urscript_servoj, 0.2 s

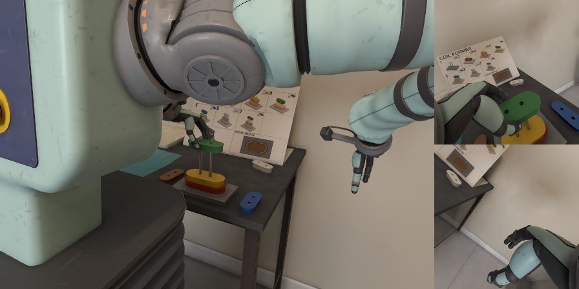R joints 47 100 -70 120 54 -46 87, 430 -419 122, 0 0 -100, 98 -17 0, 58, tips 13 4 104, 18 75 106, 3 75 105. L joints 32 16 -40 123 44 -103 101, 417 -26 148, 2 -47 -88, -100 1 -3, 37, tips 13 -15 104, 18 -65 106, 4 -64 105. Torso joints 265. Base. Camera -226 -372 407, 85 40 -34, 44 -90 3
servoj([0.8270, 1.7370, -1.2204, 2.0989, 0.9392, -0.7957, 1.5164]) # right
rq_move(71) # right
set_thumb([0.013, 0.004, 0.104]) # right
set_index([0.018, 0.075, 0.106]) # right
set_middle([0.003, 0.075, 0.105]) # right
servoj([0.5584, 0.2845, -0.6998, 2.1461, 0.7651, -1.8054, 1.7621]) # left
rq_move(138) # left
set_thumb([0.013, -0.015, 0.104]) # left
set_index([0.018, -0.065, 0.106]) # left
set_middle([0.004, -0.064, 0.105]) # left
set_torso([0.265])
set_base([0.000, 0.000, 0.0000])

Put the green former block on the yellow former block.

servoj([0.8270, 1.7374, -1.2202, 2.1000, 0.9387, -0.7963, 1.5174]) # right
set_index([0.018, 0.074, 0.106]) # right
servoj([0.5502, 0.2910, -0.7072, 2.1376, 0.7477, -1.7775, 1.7513]) # left
rq_move(186) # left
set_thumb([0.014, -0.031, 0.101]) # left
set_index([0.018, -0.055, 0.104]) # left
set_middle([0.004, -0.058, 0.104]) # left
set_base([0.000, 0.000, -0.0003])
